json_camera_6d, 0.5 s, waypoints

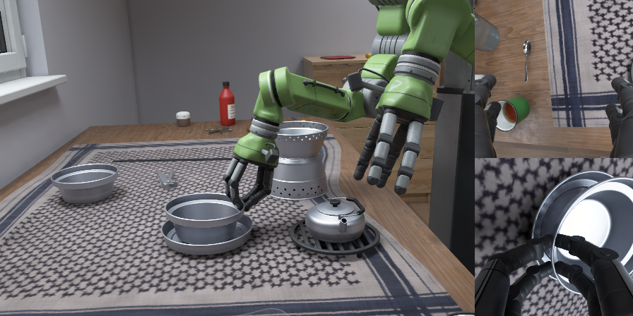R 9 94 1036, -30 94 14, -90 -23 -37, 0, tips 19 -6 145, 18 6 146, -18 7 146, -18 -6 145. L 206 29 706, -33 94 4, 12 0 99, 126, tips 18 74 147, 18 -74 147, -18 -74 147, -18 74 147. Camera 438, -4 -96 -27
{"right": {"position": [0.009, 0.094, 1.036], "rotation": [0.319, 0.238, -0.917, -0.900, -0.226, -0.372], "gripper": 0.000, "thumb": [0.019, -0.006, 0.145], "index": [0.018, 0.006, 0.146], "middle": [-0.018, 0.007, 0.146], "ring": [-0.018, -0.006, 0.145]}, "left": {"position": [0.206, 0.029, 0.706], "rotation": [-0.937, -0.329, 0.114, 0.120, 0.003, 0.993], "gripper": 0.126, "thumb": [0.018, 0.074, 0.147], "index": [0.018, -0.074, 0.147], "middle": [-0.018, -0.074, 0.147], "ring": [-0.018, 0.074, 0.147]}}

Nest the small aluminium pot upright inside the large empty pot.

{"right": {"position": [0.008, 0.085, 1.033], "rotation": [0.319, 0.241, -0.917, -0.899, -0.229, -0.373], "gripper": 0.001, "thumb": [0.018, 0.017, 0.131], "index": [0.018, -0.028, 0.121], "middle": [-0.018, -0.027, 0.123], "ring": [-0.018, 0.028, 0.122]}, "left": {"position": [0.206, 0.029, 0.706], "rotation": [-0.938, -0.329, 0.114, 0.120, 0.003, 0.993], "gripper": 0.126, "thumb": [0.018, 0.074, 0.147], "index": [0.018, -0.074, 0.147], "middle": [-0.018, -0.074, 0.147], "ring": [-0.018, 0.074, 0.147]}}
